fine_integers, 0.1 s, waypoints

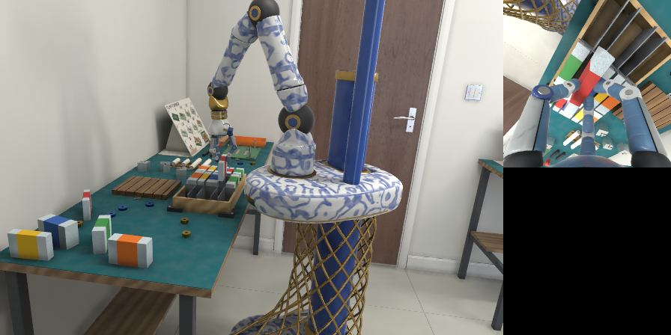R 191 -283 962, -7 5 -100, 88 -48 -9, 21, tips 0 -20 147, 14 11 146, -14 11 146. Base. Camera 732 1012 1342, -44 -85 -28, -89 45 5
19053,-28270,96163,-26327,-15635,547,2120,0,-2006,14735,1411,1135,14555,-1374,1105,14568,0,0,0

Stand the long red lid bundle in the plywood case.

17167,-30213,95153,-27145,-14120,666,633,0,-1034,14328,995,540,14286,-914,495,14337,2,-7,0
